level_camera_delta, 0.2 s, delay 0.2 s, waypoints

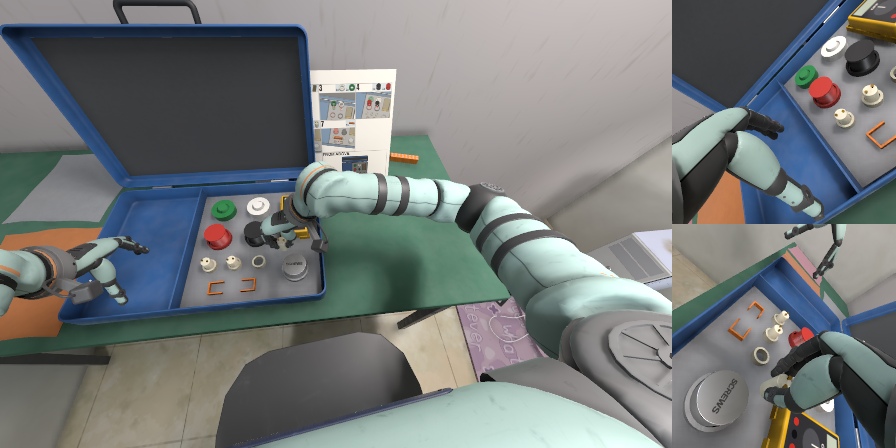R -107 456 233, 0 100 -1, -100 0 5, 13, tips 13 26 104, 18 50 105, 4 54 105. L -358 406 143, 2 99 -10, 18 -10 -98, 81, tips 13 10 103, 18 -89 104, 3 -89 105. Base. Head -12 49. Camera 1325, 3 85 53, 100 -3 0

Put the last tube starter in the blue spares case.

R442516482500486500487t501510497i499494498m500495498 L501500500502500500500
